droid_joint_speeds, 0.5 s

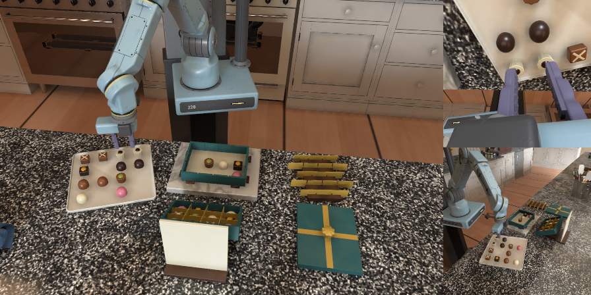R joints 19 37 -13 98 -4 54 -50, 529 -246 82, 0 0 -100, -2 -100 0, 32. Torso joints 578. Base. Camera 1369 -103 761, -75 11 -65, 14 99 0

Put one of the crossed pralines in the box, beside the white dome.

[0.35, 0.14, 0.09, -0.05, 0.01, -0.10, -0.40, 0.56, 0.000, 0.000, 0.000, 0.000]
